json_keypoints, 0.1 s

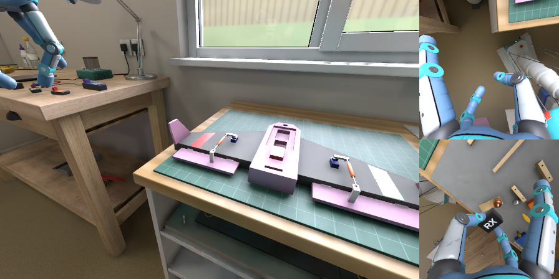R 232 -559 143, -2 0 -100, -41 -91 1, 22, tips 0 -17 123, 89 0 114, 0 19 124, -92 0 112. L 398 254 197, 0 0 -100, 24 -97 0, 26, tips 0 20 123, 96 0 108, 0 -19 123, -93 0 111. Base. Head 2 28. Camera 168 4 233, 89 4 -46, 4 -100 0
{"right": {"points": [233.6, -558.7, 262.8, 240.5, -539.3, 142.7, 223.0, -578.0, 143.0], "thumb": [0.0, -17.1, 123.3], "index": [88.7, 0.0, 114.3], "middle": [0.0, 18.7, 123.6], "ring": [-92.0, 0.0, 112.3]}, "left": {"points": [397.5, 253.7, 316.6, 403.0, 231.3, 196.6, 392.0, 275.9, 196.6], "thumb": [0.0, 19.9, 123.2], "index": [95.9, 0.0, 108.4], "middle": [0.0, -19.5, 123.3], "ring": [-93.1, 0.0, 111.3]}, "base": [0.0, 0.0, 0.000], "head": [0.043, 0.481]}

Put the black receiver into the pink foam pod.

{"right": {"points": [270.9, -509.1, 263.5, 274.8, -496.3, 143.5, 263.5, -521.3, 143.6], "thumb": [0.0, -13.7, 122.1], "index": [88.4, 0.0, 114.5], "middle": [0.0, 12.9, 121.6], "ring": [-92.3, 0.0, 112.3]}, "left": {"points": [397.9, 253.6, 316.5, 403.3, 231.3, 196.5, 392.3, 275.6, 196.4], "thumb": [0.0, 20.0, 123.2], "middle": [0.0, -19.6, 123.3], "ring": [-96.4, 0.0, 108.1]}, "base": [-0.1, 0.0, -0.001], "head": [0.041, 0.481]}
